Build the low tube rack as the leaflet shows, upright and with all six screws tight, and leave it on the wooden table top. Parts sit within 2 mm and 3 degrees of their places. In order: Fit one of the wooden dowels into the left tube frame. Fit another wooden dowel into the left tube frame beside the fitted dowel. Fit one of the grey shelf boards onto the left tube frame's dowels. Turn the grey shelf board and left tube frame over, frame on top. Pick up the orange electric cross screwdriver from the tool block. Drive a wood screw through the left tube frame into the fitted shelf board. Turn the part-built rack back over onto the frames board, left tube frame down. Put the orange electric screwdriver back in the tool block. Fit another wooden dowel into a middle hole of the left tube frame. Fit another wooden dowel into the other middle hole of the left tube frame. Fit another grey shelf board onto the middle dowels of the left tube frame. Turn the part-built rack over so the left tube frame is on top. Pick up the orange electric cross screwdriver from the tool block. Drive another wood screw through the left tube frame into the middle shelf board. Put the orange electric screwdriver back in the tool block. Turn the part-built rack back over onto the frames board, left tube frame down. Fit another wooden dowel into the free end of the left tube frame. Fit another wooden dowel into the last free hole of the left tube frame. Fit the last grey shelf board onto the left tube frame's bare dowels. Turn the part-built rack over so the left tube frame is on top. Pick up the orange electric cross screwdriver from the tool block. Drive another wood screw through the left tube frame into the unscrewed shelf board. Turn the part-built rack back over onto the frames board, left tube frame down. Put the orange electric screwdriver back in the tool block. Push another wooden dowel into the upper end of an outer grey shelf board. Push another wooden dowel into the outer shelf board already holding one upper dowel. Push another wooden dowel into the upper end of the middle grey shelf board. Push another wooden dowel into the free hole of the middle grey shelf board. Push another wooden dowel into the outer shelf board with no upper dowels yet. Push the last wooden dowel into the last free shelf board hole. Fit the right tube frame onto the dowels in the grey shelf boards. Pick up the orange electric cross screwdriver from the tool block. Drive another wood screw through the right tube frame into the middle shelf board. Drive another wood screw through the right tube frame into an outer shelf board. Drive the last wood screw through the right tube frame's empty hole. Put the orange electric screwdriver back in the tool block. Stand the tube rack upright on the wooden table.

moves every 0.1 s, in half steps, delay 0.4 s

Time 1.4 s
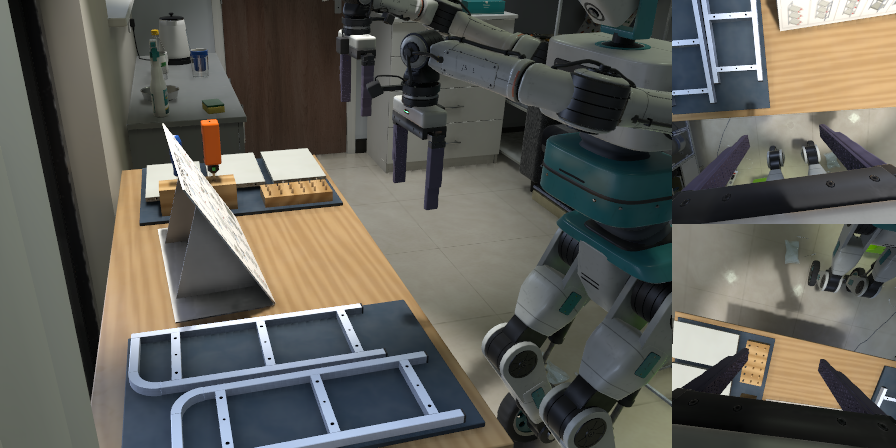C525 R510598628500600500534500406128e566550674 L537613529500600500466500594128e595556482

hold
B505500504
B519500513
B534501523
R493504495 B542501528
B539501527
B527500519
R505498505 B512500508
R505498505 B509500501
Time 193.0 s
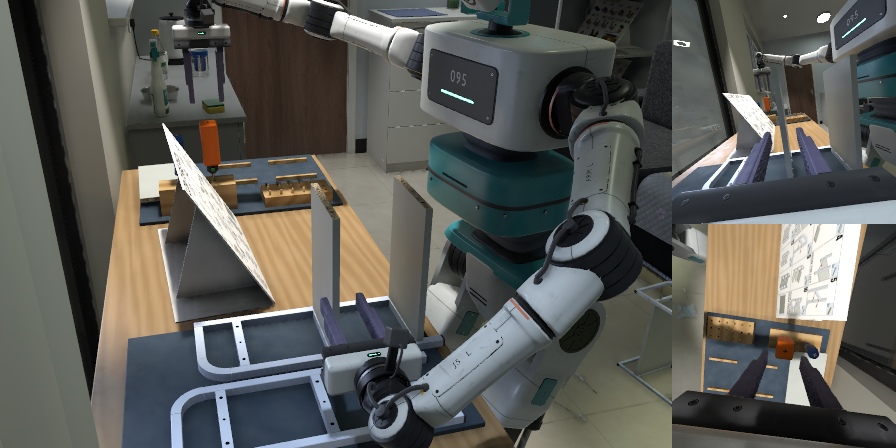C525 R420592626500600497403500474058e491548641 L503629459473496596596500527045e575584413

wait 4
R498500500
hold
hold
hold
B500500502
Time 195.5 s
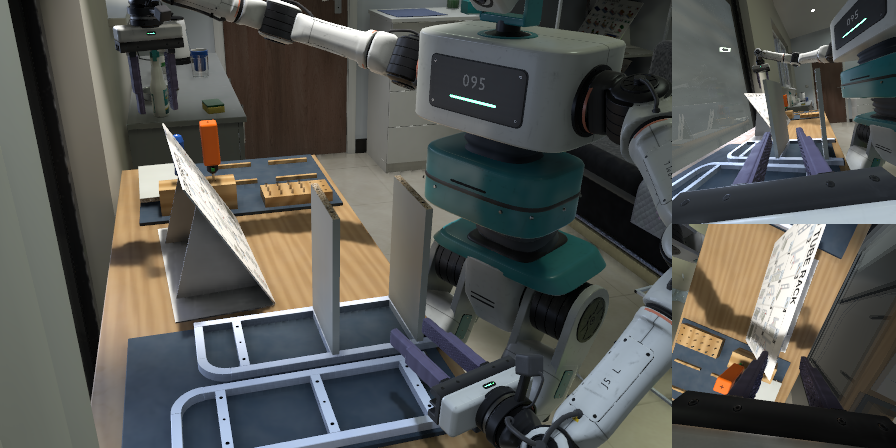C525 R404588580501600498414500449058e468545610 L527629440449496586586500551045e610584415

R511502496486486499500
R522504494474478499500
R532508490464468497500
R543512490458462496500
R557516490456462496500
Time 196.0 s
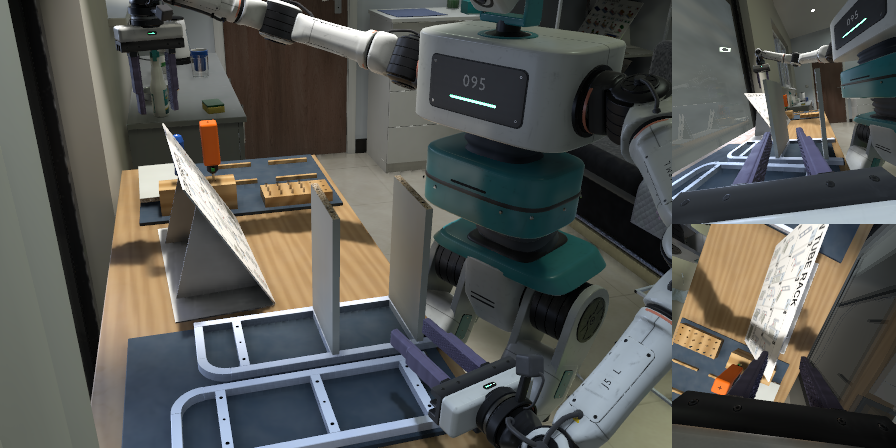C525 R405588579502600495415499447058e468546611 L527629440449496586586500551045e610584415

R572526493458466494500
R586534500463470491500
R594546509472480489500
R598556520482490488500
R596564532494502487500
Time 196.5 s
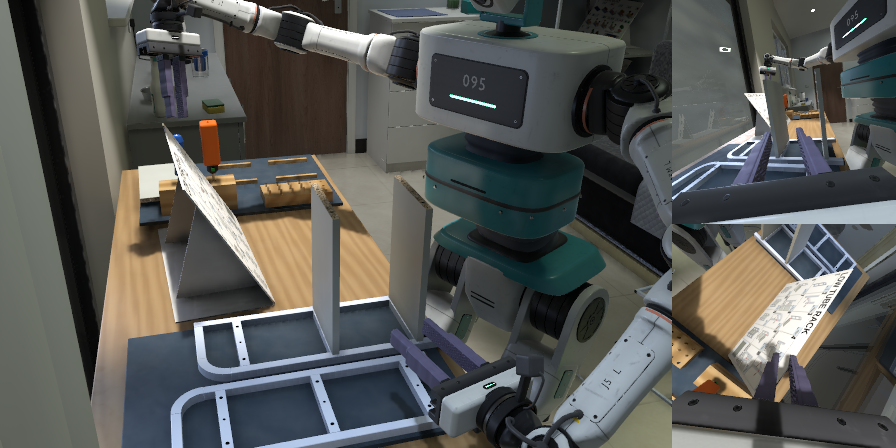C525 R416591577511592462436477427018e474553625 L527629440449496586586500551045e610584415

R588568541505512487500e578530553
R580572550510518488500e581530548
R574574559514524488500
R568574570520526492500
R561572575523528494500
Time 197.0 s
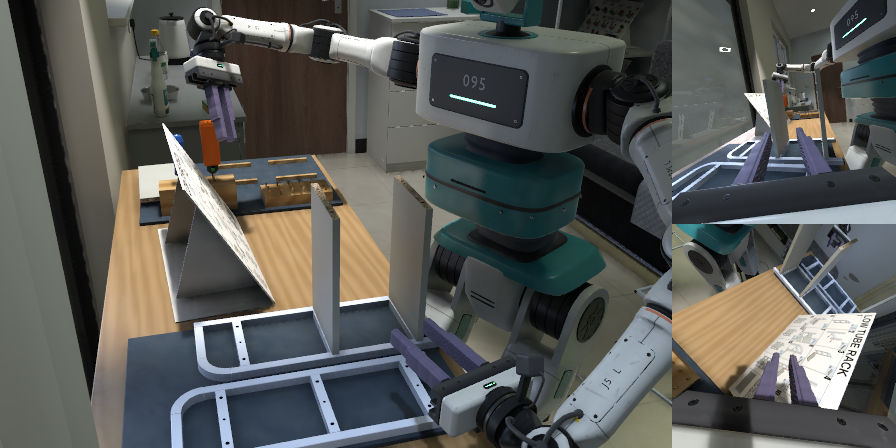C525 R442606582523583449440470426018e492563644 L527629440449496586586500551045e610584415

R556568582527530495500e587502524
R552566589531532498500e586502518
R549562595534534502500e585498512
R549556599538534505500e586486508
R545548598539532507500e577482502
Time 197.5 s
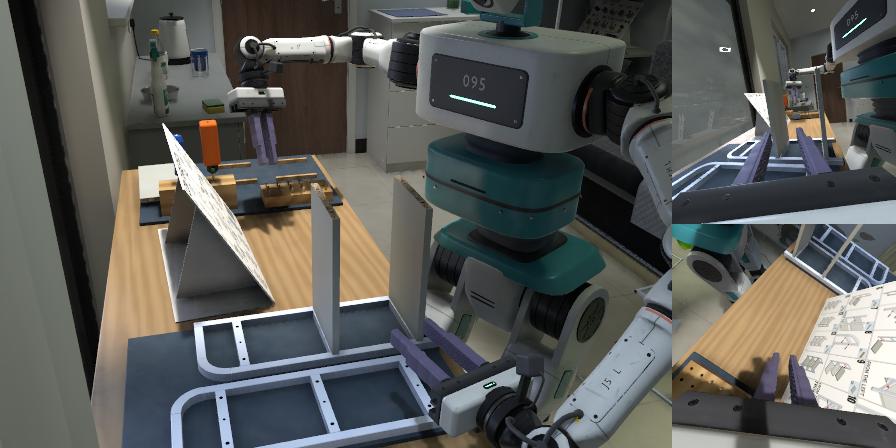C525 R461626600517589459422487439018e517568655 L527629440449496586586500551045e610584415

R538540591539530509500e567482498
R528528568529522507500
R518516544519514506500
R508508522
R503502505504502501500
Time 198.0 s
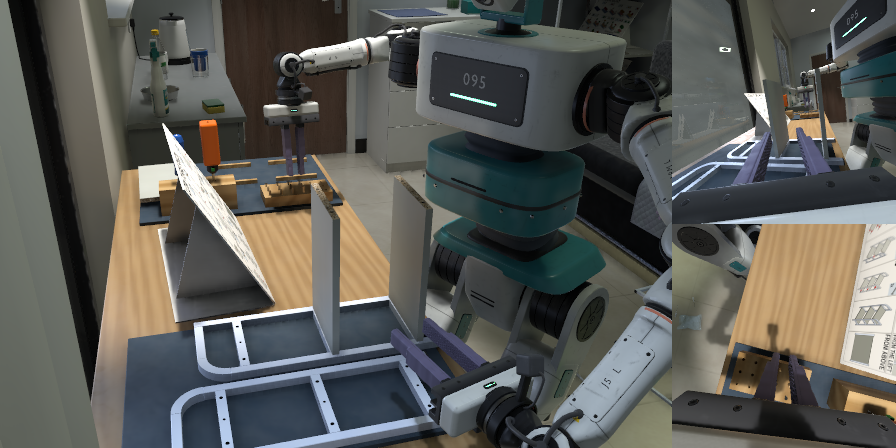C525 R474641627504599487406499465018e540566658 L527629440449496586586500551045e609583415

hold
hold
hold
hold
hold
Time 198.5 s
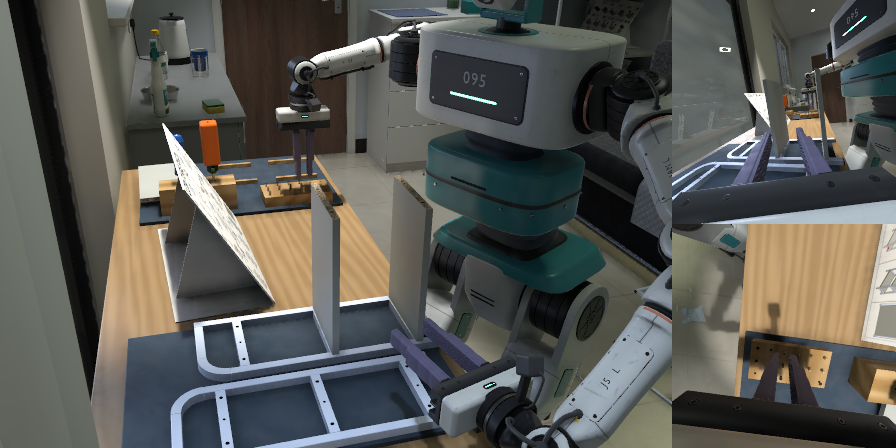C525 R477645635500600500403500474018e548563658 L527629440449496586586500551045e609583415

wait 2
R500510500e498512500
R498520500
R498526500
R498530500500498498500
R500530498
R500524498e492496500
R500518500e493484503
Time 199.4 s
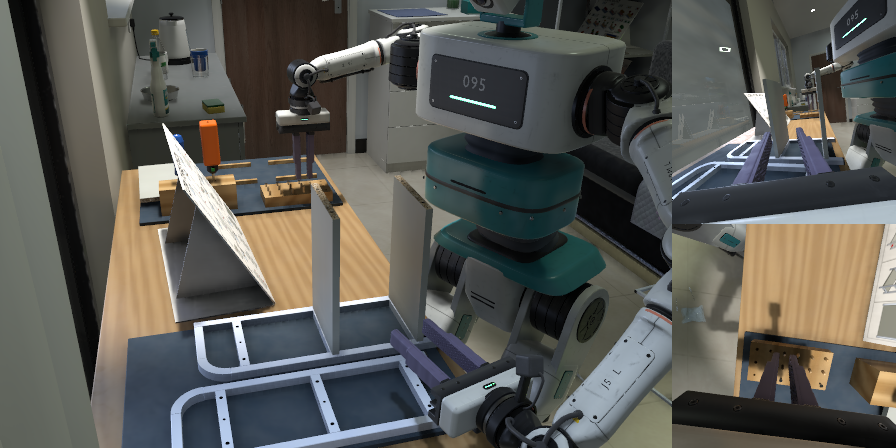C525 R477647635500600500403500474018e548565658 L527630440449497586586500551045e610584414

R500514500e493482503
hold
hold
hold
hold
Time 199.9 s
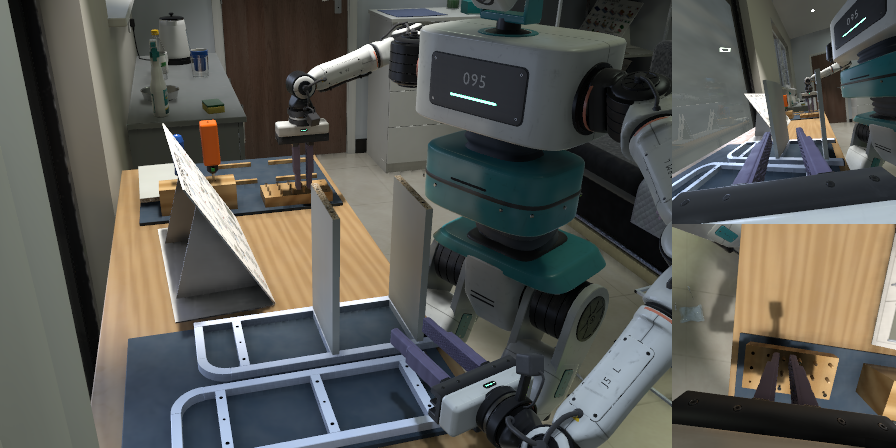C525 R477654635501600500404501473018e544564658 L527629440449496586586500551045e610584415

R500500500500500500482
hold
hold
hold
hold
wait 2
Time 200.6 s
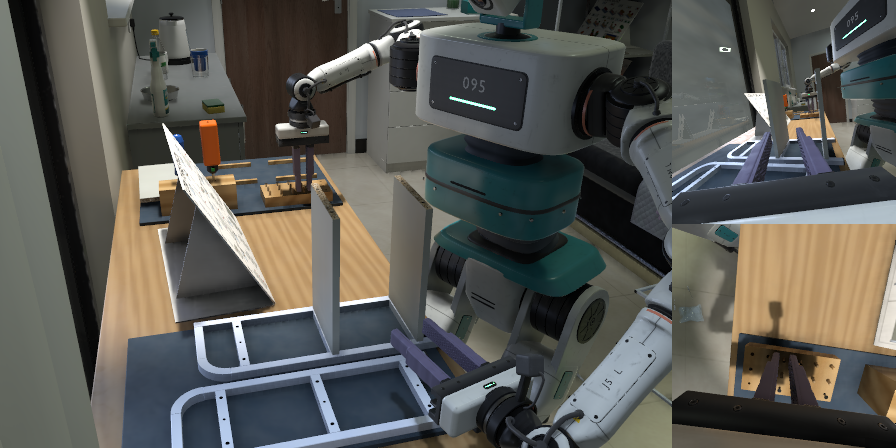C525 R477655634501600500404501473018e544563658 L527629440449496586586500551045e610584414

R500494500
R500486500
R500474500
R500466500
R499458494
R497452481e504494501
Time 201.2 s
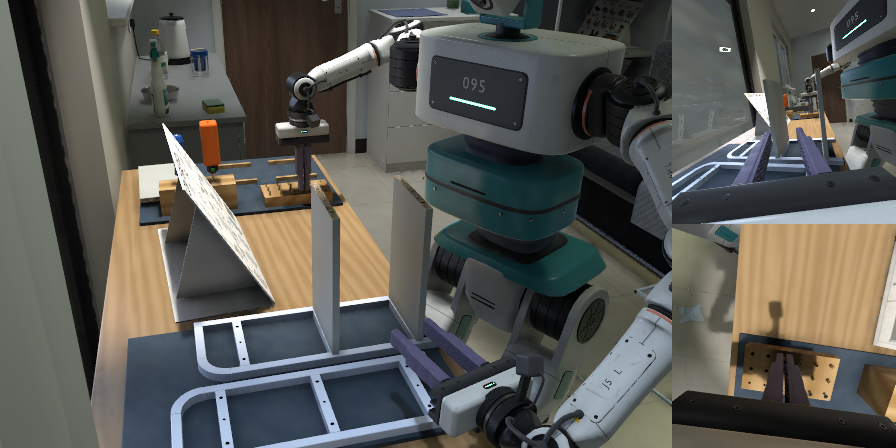C525 R477654634501600500404501473004e544563658 L527629440449496586586500551045e610584414

R493446460e486498499
R490444435498502498500
R490442415
R488440402
R487444396498500498500e414500494
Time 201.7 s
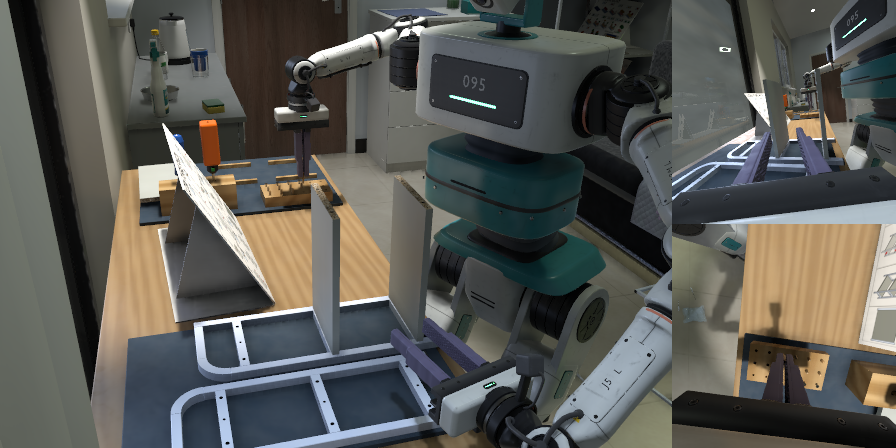C525 R477642632500600500404500473004e546560658 L527629440449496586586500551045e610584414

R488448392e401510487
R488452390498500498500
R488458388
R489466386498500498500
R489470384
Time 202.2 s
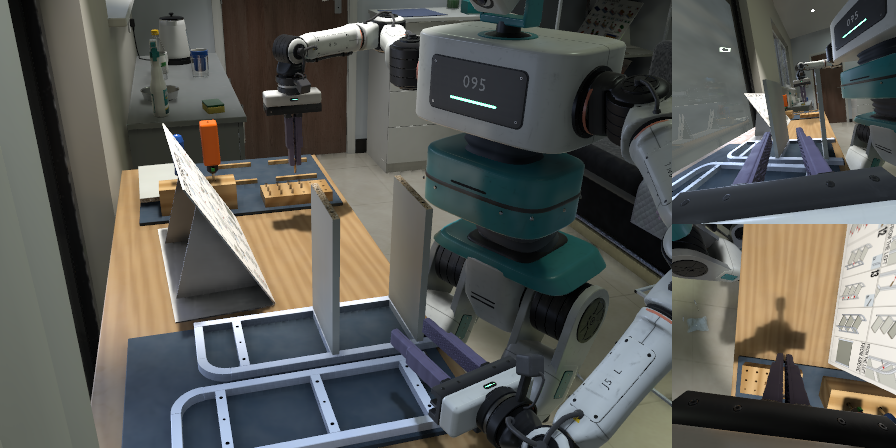C525 R473626606502600500403502474004e530559658 L527629440449496586586500551045e610584414

R489476384
R490480382
R490486380
R490494380
R492500380496502501500
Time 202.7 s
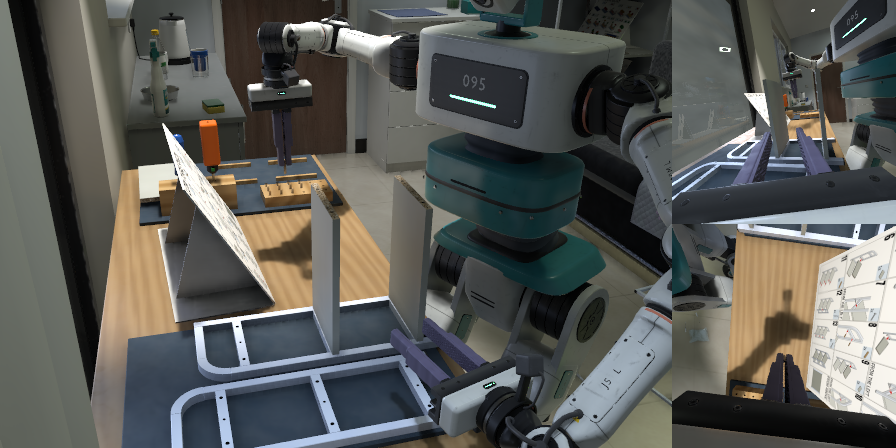C525 R470616575503600500403503474004e497560647 L527629440449497586586500551045e610584415

R492506380e438500395
R492512380498500502500e449500391
R490518380e460502387
R492524382499500504500
R491530384
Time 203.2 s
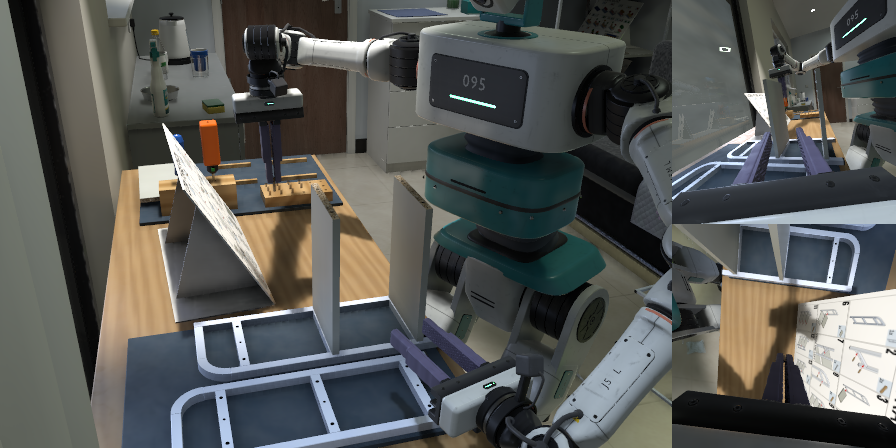C525 R468614542504600499403503475004e470562619 L527629440449497586586500551045e610584414

R491538386
R490544388
R490548390497498504500
R490554392499498504500
R489560396
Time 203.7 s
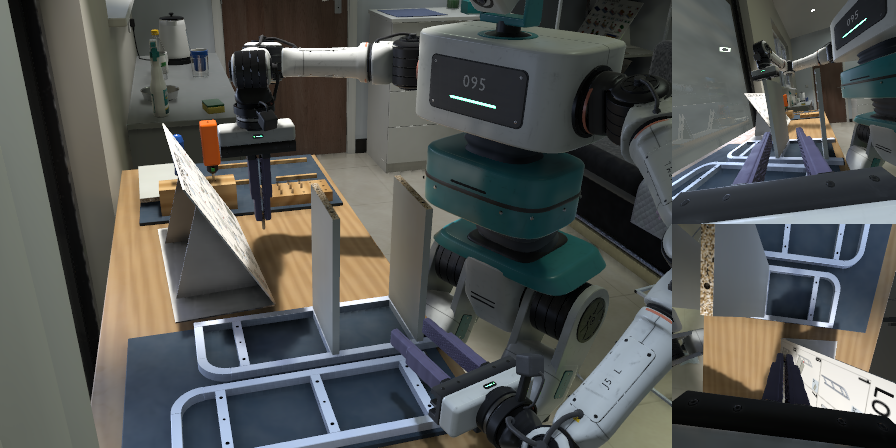C525 R466620509503600500403503476004e460563587 L527629440449497586586500551045e610584414

R490564400
R489568408
R489564417497498504500
R491550439
R493534462
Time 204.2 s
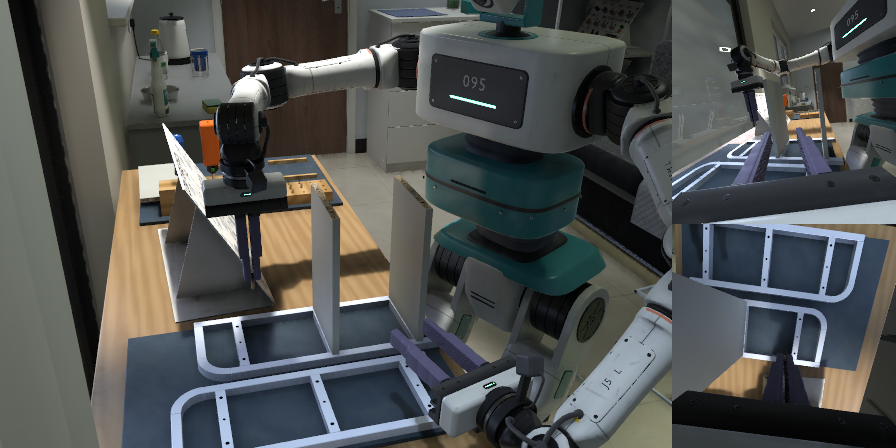C525 R465634480502600501403502475004e464568557 L527629440449497586586500551045e610584414

R493518484
R495506495
hold
R498500502
hold
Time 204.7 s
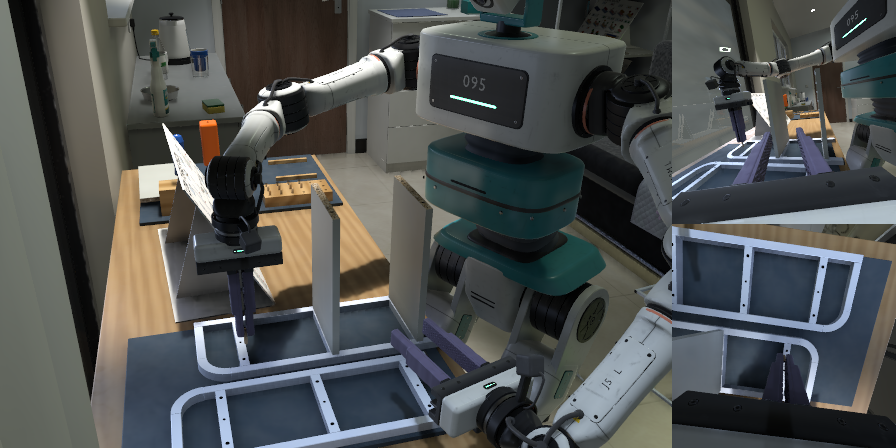C525 R463648463501600500403501474004e475574537 L527629440449497586586500551045e610584414

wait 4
R498506500
R498514498
R499522496500500502500
R498526498
R500526500
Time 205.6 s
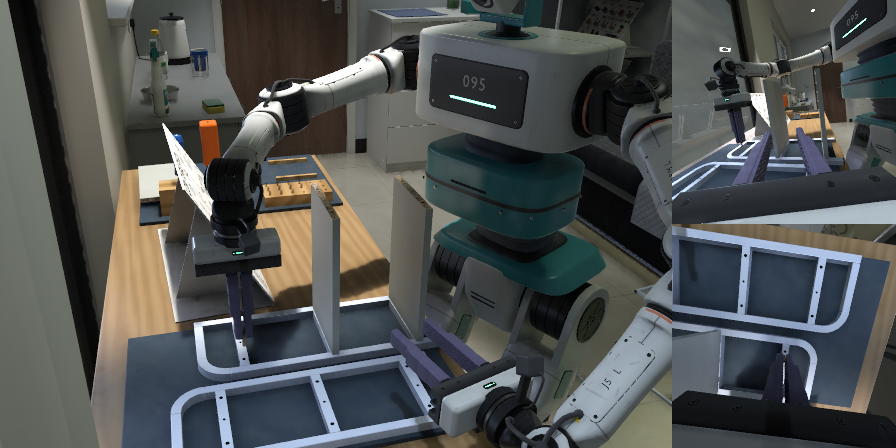C525 R463648462501600500403501474004e475574536 L527629440449496586586500551045e610584414

R500522500
R498514498
R498510498
hold
hold
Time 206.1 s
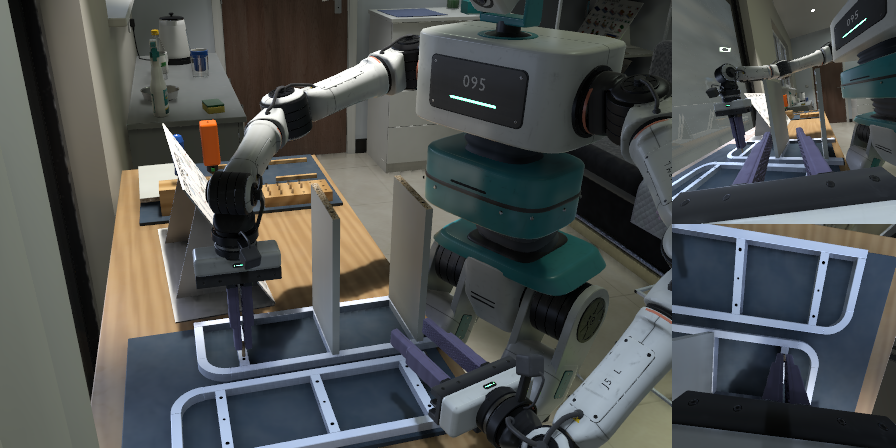C525 R463653462500600500403500474004e477577535 L527629440449497586586500551045e610584414

hold
R500510500
R500514500
R500518500
R500520500
R500518500
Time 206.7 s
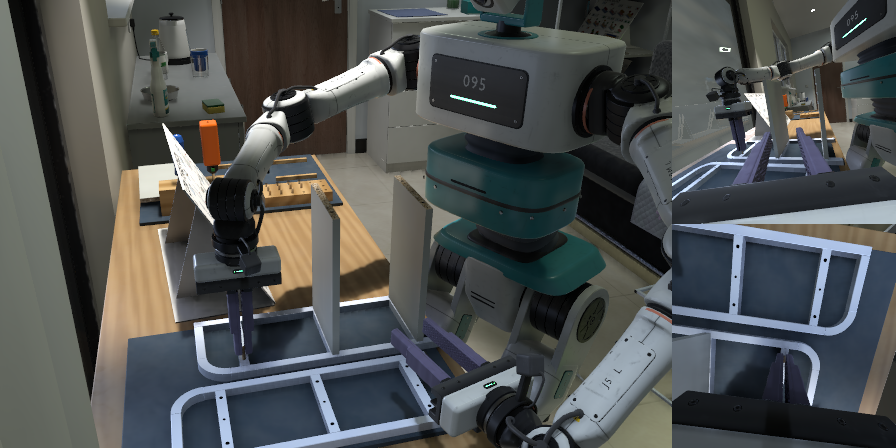C525 R462655462500600500403500474004e477578535 L527629440449497586586500551045e610584415

R500516500
hold
hold
R498502500
hold
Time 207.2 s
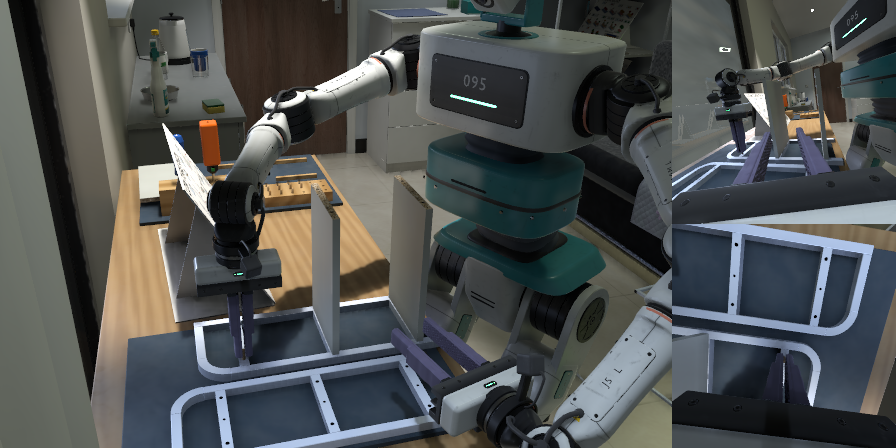C525 R462656462500600500403499474004e478578535 L527629440449497586586500551045e610584414

hold
hold
R500500500
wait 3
R500500500500500500514
hold
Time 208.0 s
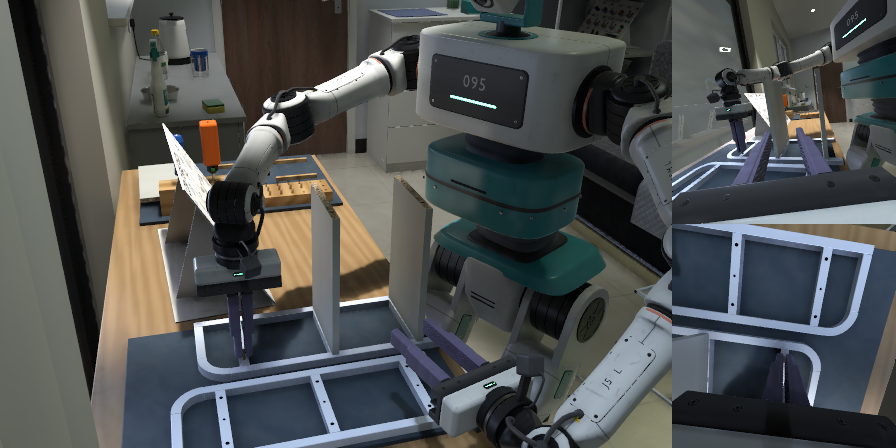C525 R462656462500600500403500474004e477578535 L527629440449496586586500551045e610584414

hold
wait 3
R500494500
R499474504502500500500
R500452512
R504436531503500496500
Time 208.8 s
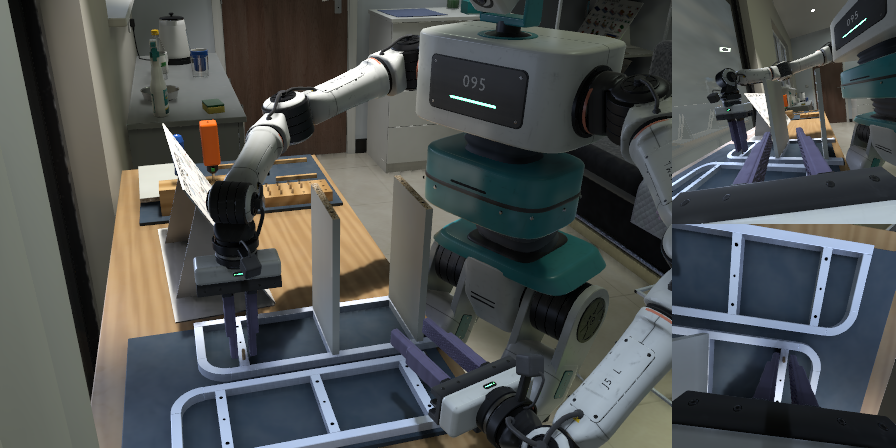C525 R462656462500600500403500474018e477578535 L527629440449496586586500551045e610584414

R506428554505500493500
R508426575507500493500
R513426592505500493500
R515434603503500493500
R518444609504500491500
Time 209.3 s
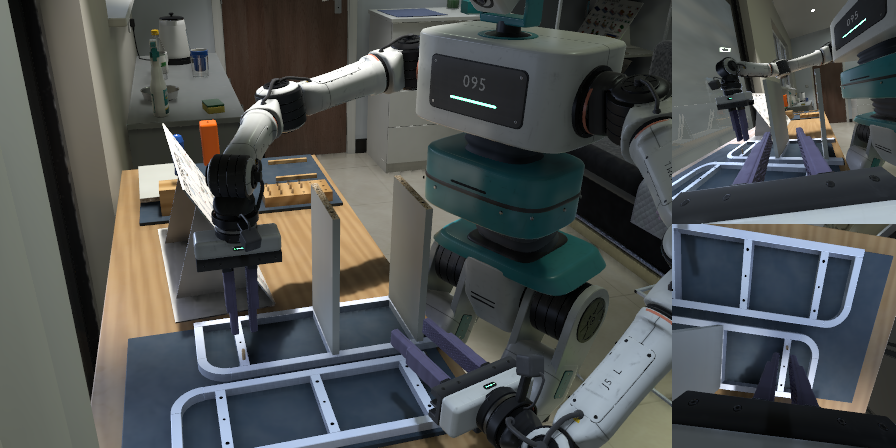C525 R463645467501600501403501474018e474574539 L527629440449496586586500551045e610584414

R519460614502502490500
R521474618500504492500
R522488622499504494500
R520498622497504493500
R518506621497506493500
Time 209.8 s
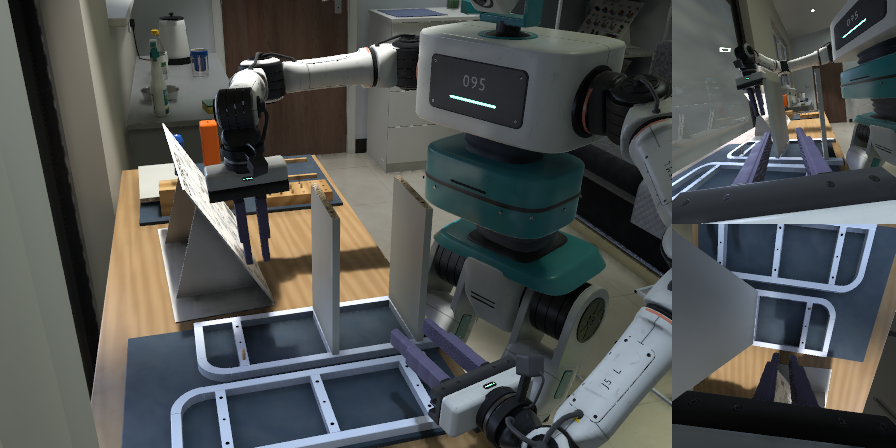C525 R467627493507600504404507474018e463567562 L527629440449496586586500551045e610584414

R516512621499506494500
R514516621499504496500
R512520620498504498500
R512520622500504498500
R510520622500502498500
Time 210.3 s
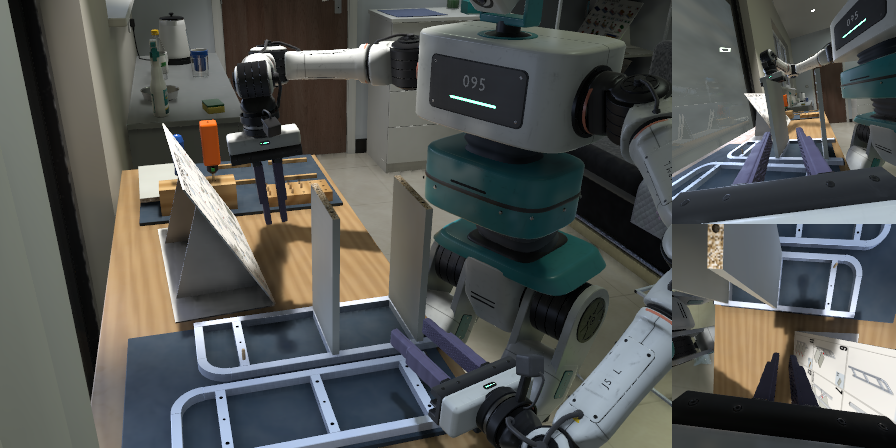C525 R472625526511599499403510478018e462567598 L527629440449496586586500551045e610584415

R506522619
R506522621500502500500
R506520621502502502500e607470579
R504520621502500502500e612470566
R502522620501498504500e607468547
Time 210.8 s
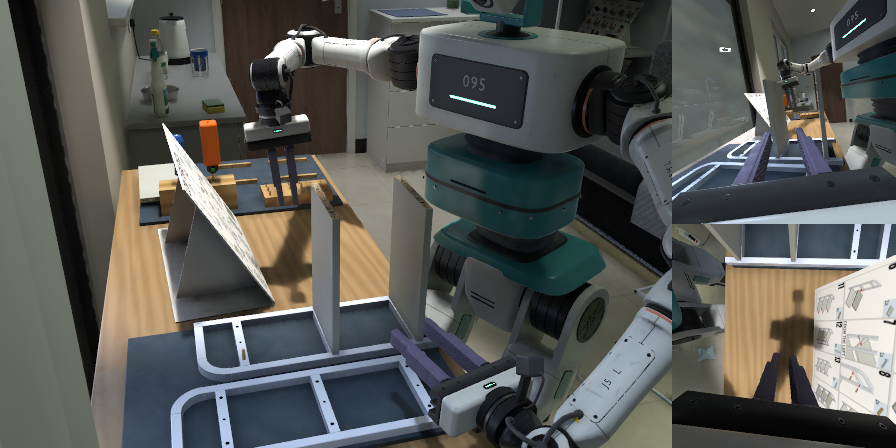C525 R474631560512599497402511481018e480563632 L527629440449496586586500551045e610584415

R501522622503498505500e605466536
R500520620503496505500e599474527
R500518622503496507500e593478515
R498518622503496507500e584480510
R500520620503494507500e571486503
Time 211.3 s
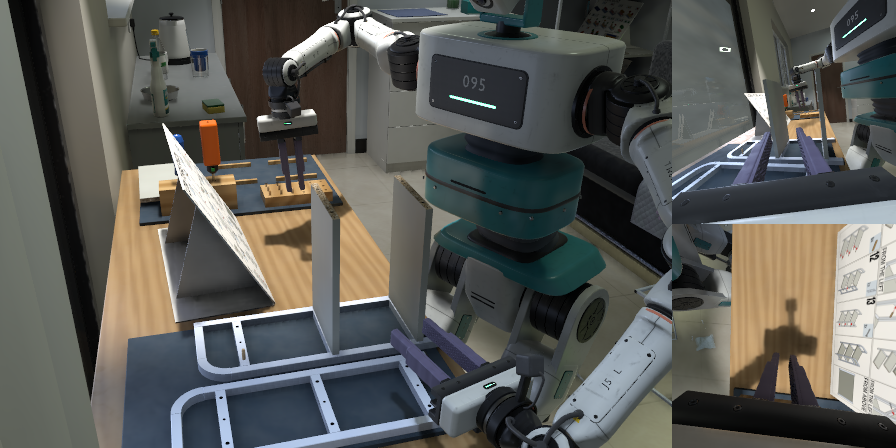C525 R475637593509600497402508481018e510554653 L527629440449496586586500551045e610584414

R499518614503494507500e561494501
R499514604503494507500e551502501
R500512577503494507500
R499508549
R500504524
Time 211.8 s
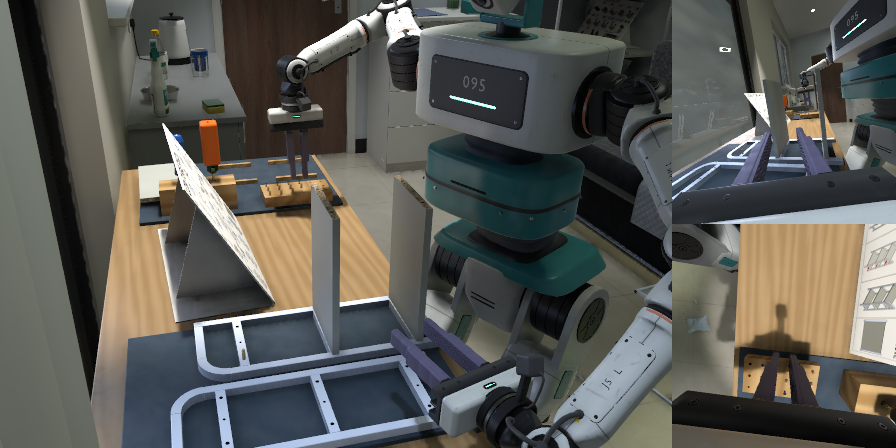C525 R475642627503600499403503477018e535548657 L527629440449496586586500551045e610584414

hold
hold
hold
hold
hold
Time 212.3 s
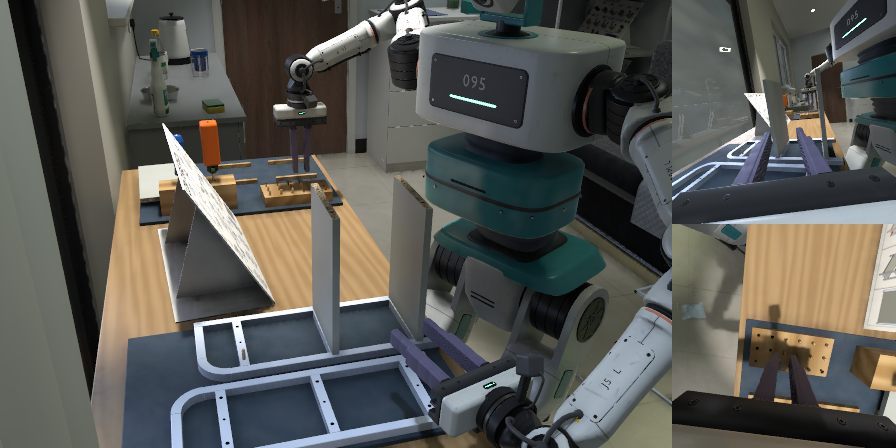C525 R475645642500600500403500474018e543549657 L527629440449496586586500551045e610584415

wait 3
R500508500
R500520500
R498528500
R500532500
R500530500
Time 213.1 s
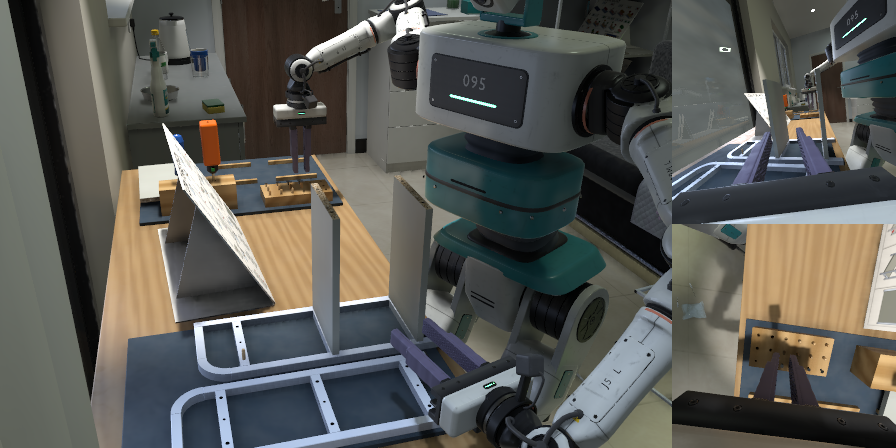C525 R475645642500600500403500474018e543548657 L527629440449496586586500551045e610584415

R500524500
R500516500
R500512500e500512502
Re500506500
R500502500
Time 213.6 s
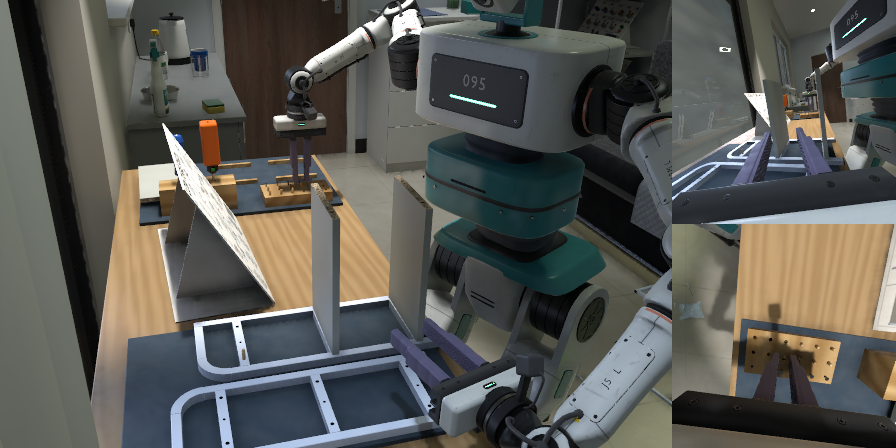C525 R475653642500600500403500474018e540550657 L527629440449497586586500551045e610584415

hold
hold
R500500500500500500482
hold
hold
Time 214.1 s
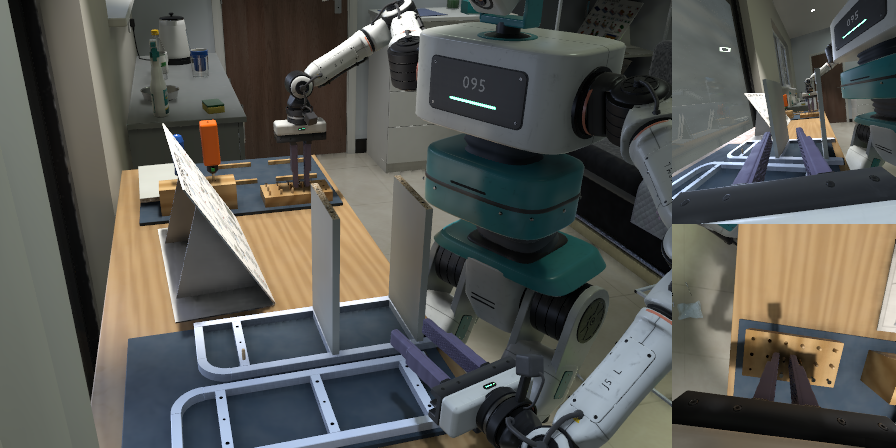C525 R475655642500600500403500474018e539551658 L527629440449497586586500551045e610584414

hold
hold
hold
R500498500
R500494500
R500488500
